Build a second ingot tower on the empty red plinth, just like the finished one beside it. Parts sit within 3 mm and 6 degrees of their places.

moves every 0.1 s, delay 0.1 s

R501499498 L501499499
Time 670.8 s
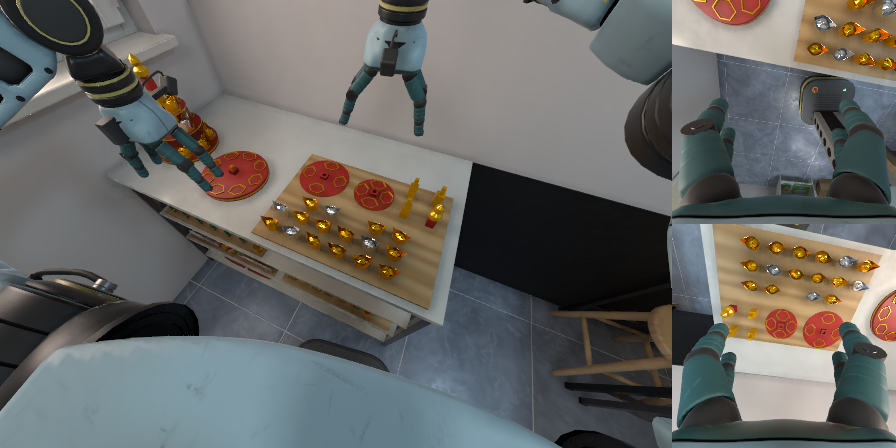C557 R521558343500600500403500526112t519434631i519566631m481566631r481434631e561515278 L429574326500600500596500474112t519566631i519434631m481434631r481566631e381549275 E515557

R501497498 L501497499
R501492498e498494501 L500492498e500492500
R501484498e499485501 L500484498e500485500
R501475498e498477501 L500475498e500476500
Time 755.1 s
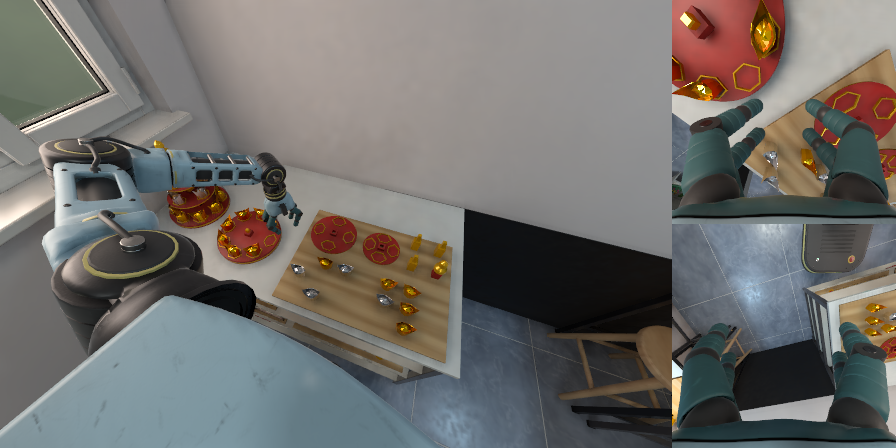C552 R611584226500600500419500559112t519434631i519566631m481566631r481434631e604560156 L460647361499600501583500555043t519530631i519470631m481470631r481530631e407558317 E536552

L556502450500489499500
L556501450500489499500e525512518
L556500451500489500500
L556500451499488499500
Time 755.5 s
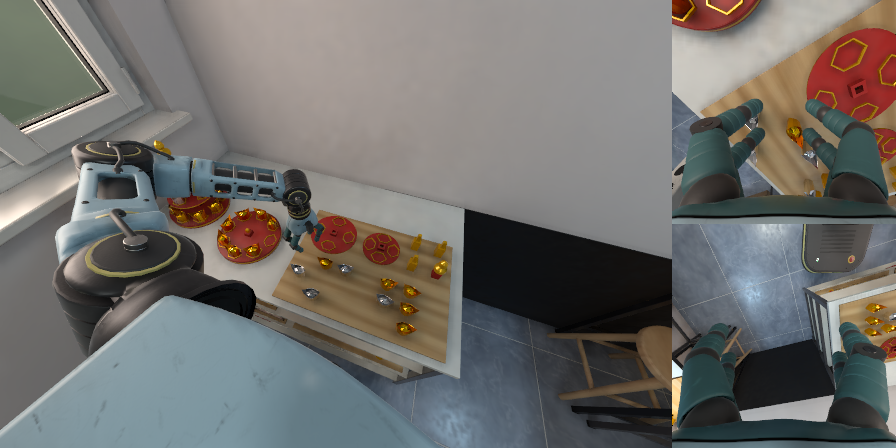C552 R611584226500600501419500559112t519434631i519566631m481566631r481434631e604560156 L479648345500600501576500565043t519530631i519470631m481470631r481530631e413562322 E536552

L556500451499488499500
L555500451499488499500
L555500451500489499500
L555500451500489500500
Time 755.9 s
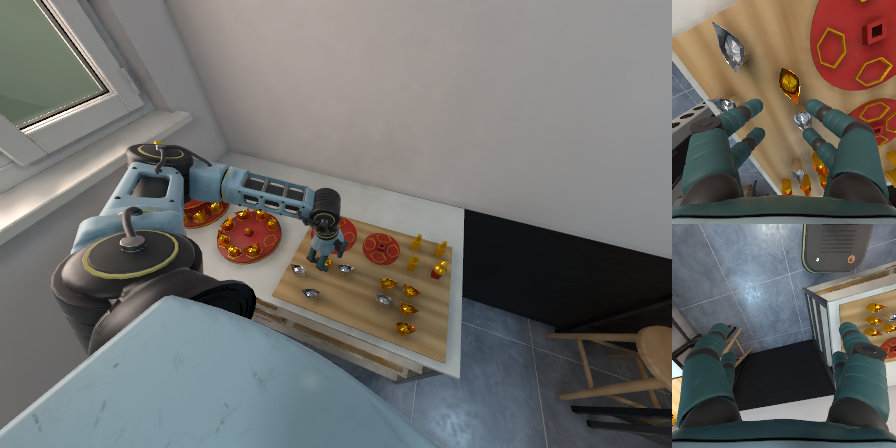C552 R611584226500600500419500559112t519434631i519566631m481566631r481434631e604560156 L497648329500600500566500575043t519530631i519470631m481470631r481530631e425568328 E536552

L556500451500489500500
L556500451500489499500e562522506
L556500451499489499500
L555500451499489499500
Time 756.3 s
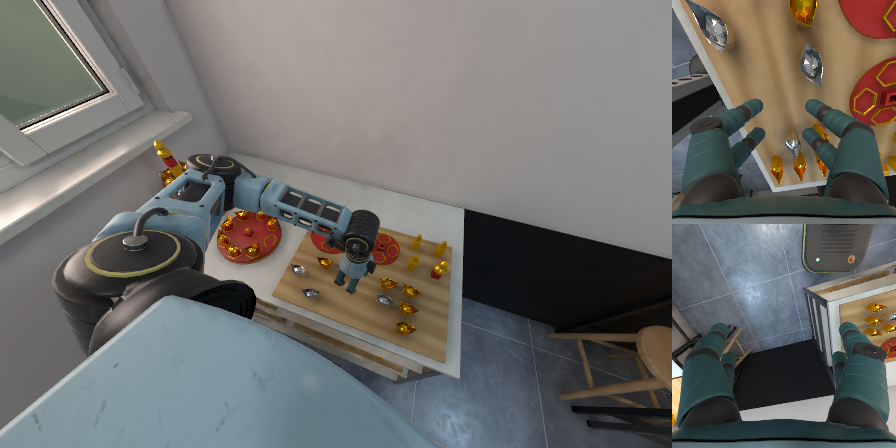C552 R611584226500600501419500559112t519434631i519566631m481566631r481434631e603560156 L515648314499600501556500583043t519530631i519470631m481470631r481530631e443576332 E536552

L554501451500488499500
L554502452500488499500
L550505455500489499500
L544509460500491499500
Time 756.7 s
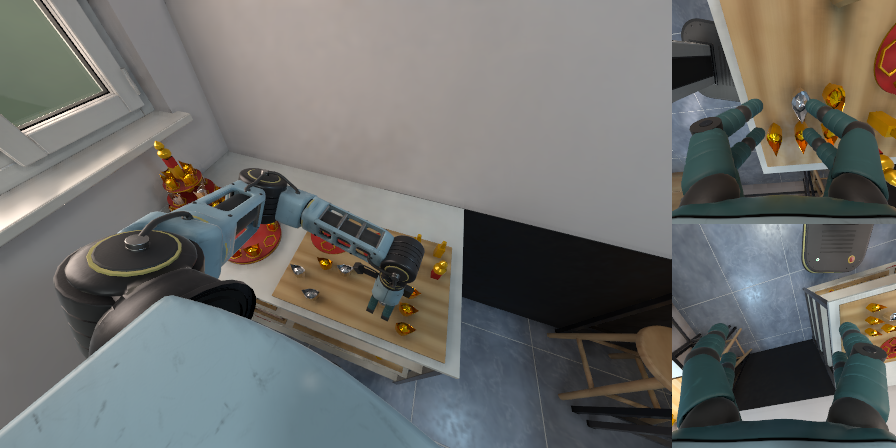C552 R611585226500600500419500559112t519434631i519566631m481566631r481434631e603560156 L533649298499600500545500589043t519530631i519470631m481470631r481530631e464583329 E536552

L533514470500493499500
L521516480500495499500
L510515491
L503511496
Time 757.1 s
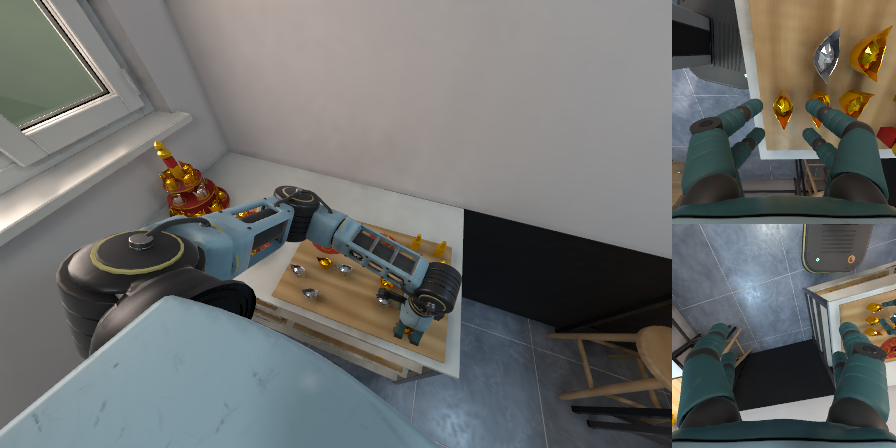C552 R611585226500600501419500559112t519434631i519566631m481566631r481434631e603560156 L545653287499600500537500593043t519530631i519470631m481470631r481530631e478588322 E536552

hold
hold
hold
hold
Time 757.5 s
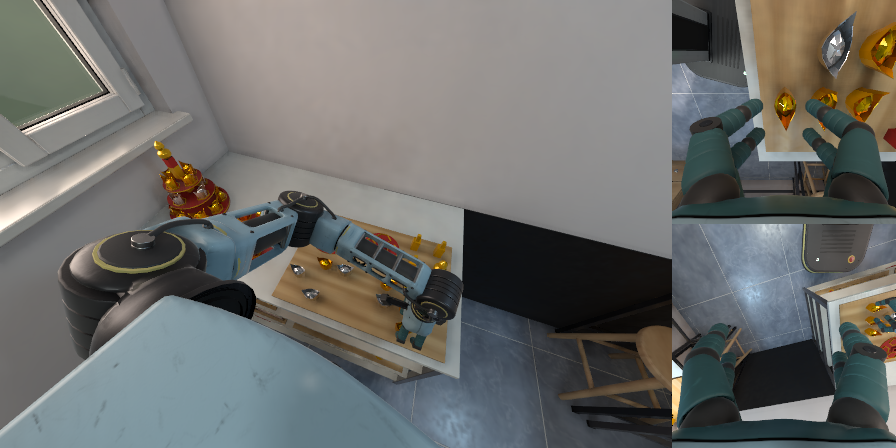C552 R611585226500600501419500559112t519434631i519566631m481566631r481434631e603560156 L547656286500600500536500593043t519530631i519470631m481470631r481530631e480589321 E536552

hold
hold
L498500501
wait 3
L498510501500498500500t500494500i500505500m500506500r500494500
